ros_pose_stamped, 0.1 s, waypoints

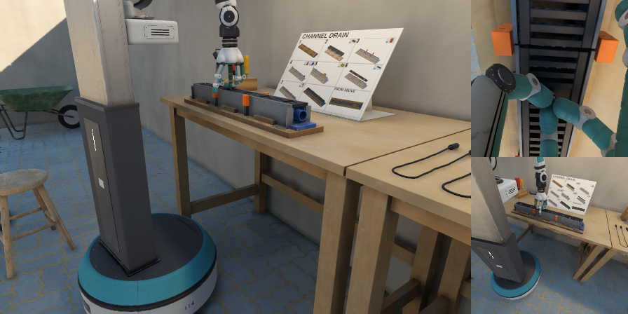R 302 -237 944, 0 0 -100, 48 -88 0, 5, tips 0 -9 133, 89 -29 145, 7 9 133, -7 8 133, -89 -29 145. Base. Camera -529 -1151 1100, 64 69 -34, 73 -69 -1
pose: {position: {x: 0.3018, y: -0.2368, z: 0.9444}, orientation: {x: -0.968, y: -0.249, z: -0.002, w: 0.001}}
gripper: {position: 0.0048}
thumb: {thumb_x: 0.0000, thumb_y: -0.0093, thumb_z: 0.1334}
index: {index_x: 0.0891, index_y: -0.0287, index_z: 0.1447}
middle: {middle_x: 0.0069, middle_y: 0.0092, middle_z: 0.1329}
ring: {ring_x: -0.0066, ring_y: 0.0080, ring_z: 0.1328}
little: {little_x: -0.0889, little_y: -0.0287, little_z: 0.1448}
base: {forward: 0.0000, left: 0.0000, turn_left: 0.000}

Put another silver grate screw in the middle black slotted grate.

pose: {position: {x: 0.3018, y: -0.2369, z: 0.9445}, orientation: {x: -0.966, y: -0.257, z: -0.001, w: 0.001}}
gripper: {position: 0.0000}
thumb: {thumb_x: 0.0000, thumb_y: -0.0034, thumb_z: 0.1289}
index: {index_x: 0.0898, index_y: -0.0290, index_z: 0.1445}
middle: {middle_x: 0.0023, middle_y: 0.0035, middle_z: 0.1280}
ring: {ring_x: -0.0024, ring_y: 0.0040, ring_z: 0.1288}
little: {little_x: -0.0890, little_y: -0.0286, little_z: 0.1447}
base: {forward: 0.0004, left: 0.0000, turn_left: 0.000}
